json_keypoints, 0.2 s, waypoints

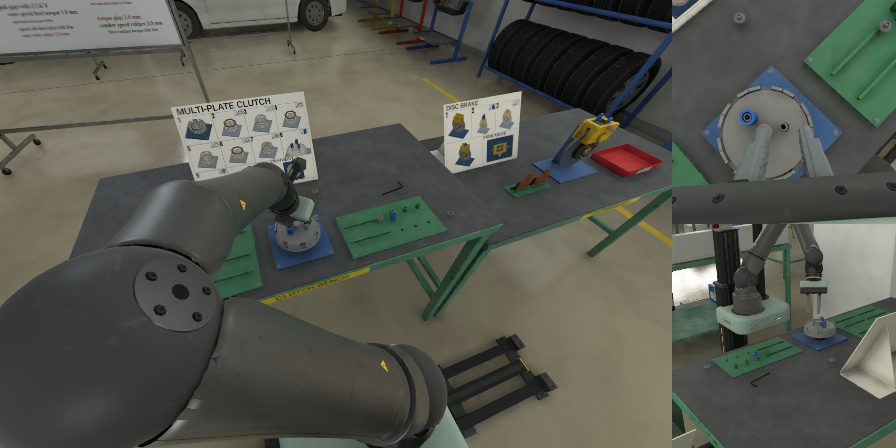R 475 53 119, 35 -30 -89, -65 -76 0, 29. Base. Camera 6 124 626, 62 -22 -75, -34 -94 0
{"arm": {"points": [432.4, 89.8, 225.2, 490.6, 71.9, 118.9, 458.7, 34.8, 119.0]}, "base": [0.0, 0.0, 0.000]}

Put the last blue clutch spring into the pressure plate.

{"arm": {"points": [423.1, -7.9, 223.5, 481.3, -25.7, 117.2, 449.5, -63.0, 117.4]}, "base": [0.0, 0.7, 0.000]}
